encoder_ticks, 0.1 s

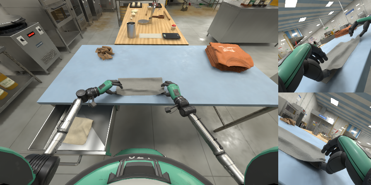R joints -5 26 -14 102 27 -2 3, 528 -170 832, 67 29 -68, 69 12 72, 26, tips 15 26 124, 21 67 126, 4 67 126, -13 68 122, -28 70 109. L joints 10 23 -6 84 103 -52 -75, 518 136 834, 30 -63 -72, -53 51 -68, 26, tips 15 -26 124, 21 -67 125, 4 -67 125, -13 -68 122, -27 -70 109. Torso joints 287. Base. Head 0 48. Camera 113 0 1334, 61 0 -80, 0 -100 0
1991,2341,1890,3211,2352,2020,2078,26,15,26,124,21,67,126,4,67,126,-13,68,122,-28,70,109,2165,2306,1975,3006,3217,1454,1196,26,15,-26,124,21,-67,125,4,-67,125,-13,-68,122,-27,-70,109,287,0,0,2048,2048,2594

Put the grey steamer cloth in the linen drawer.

1979,2357,1895,3218,2359,2028,2085,26,15,26,124,21,67,125,4,67,125,-13,67,122,-28,70,109,2156,2313,1985,3013,3224,1448,1195,26,15,-26,124,21,-67,125,4,-67,125,-13,-68,122,-28,-70,109,287,0,0,2048,2047,2594
